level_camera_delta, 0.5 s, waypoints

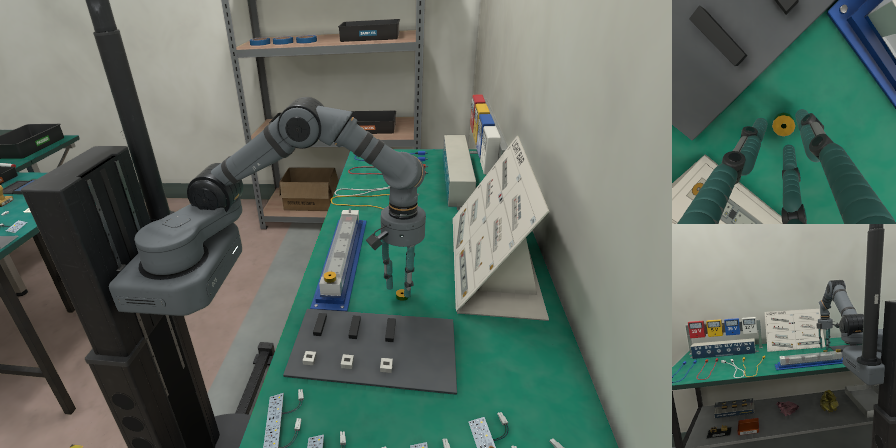R 115 690 890, -1 100 -1, -98 -1 18, 43. Base. Camera 734, -3 50 87, 100 7 0

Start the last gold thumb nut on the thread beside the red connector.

R502522501500499499500 B500500500
